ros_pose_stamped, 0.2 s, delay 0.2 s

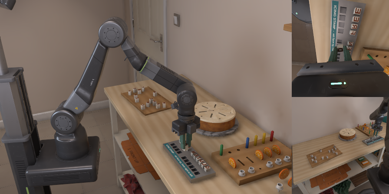R 554 -139 89, 0 1 -100, 88 48 0, 19. Base. Camera 340 -1179 802, 5 91 -42, 100 -7 -4
pose: {position: {x: 0.5538, y: -0.1395, z: 0.0893}, orientation: {x: -0.512, y: -0.859, z: -0.002, w: 0.001}}
gripper: {position: 0.0191}
base: {forward: 0.0000, left: 0.0000, turn_left: 0.000}

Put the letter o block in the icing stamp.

pose: {position: {x: 0.5779, y: -0.2339, z: 0.0747}, orientation: {x: -0.595, y: -0.804, z: -0.002, w: 0.001}}
gripper: {position: 0.0122}
